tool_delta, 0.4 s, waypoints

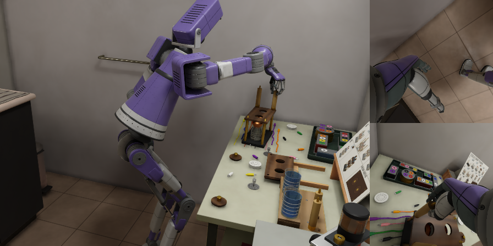R 524 501 1793, 0 100 0, 70 0 -72, 14, tips 7 32 123, 25 60 125, 7 61 125, -10 42 57. L -199 1027 1923, -25 59 -76, -7 -80 -60, 96, tips 15 12 123, 21 -106 124, 4 -106 125, -13 -107 122. Base. Camera 1512, 2 37 93, 100 -5 0

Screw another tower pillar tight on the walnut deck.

R501499499500500500501t501499500i500501500m500501500r499500499 L500500500 B500500500
